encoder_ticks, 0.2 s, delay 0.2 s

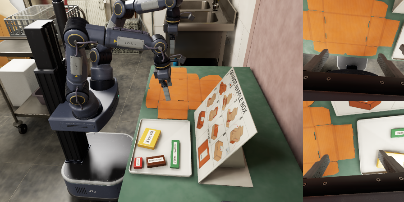R joints -16 19 -7 88 -20 66 15, 504 -213 171, 19 1 -98, -1 -100 -1, 110. L joints -34 41 -5 46 -15 103 28, 513 29 282, 0 0 -100, 0 -100 0, 110. Torso joints 380. Base. Camera 546 -1113 744, -11 81 -57, 99 11 -4
1868,2259,1964,3055,1815,2799,2218,110,1660,2513,1994,2567,1882,3226,2367,110,380,0,0,2048

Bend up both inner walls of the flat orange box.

1944,2260,2069,3069,1793,2758,2255,110,1660,2513,1994,2568,1882,3225,2367,110,380,0,0,2048
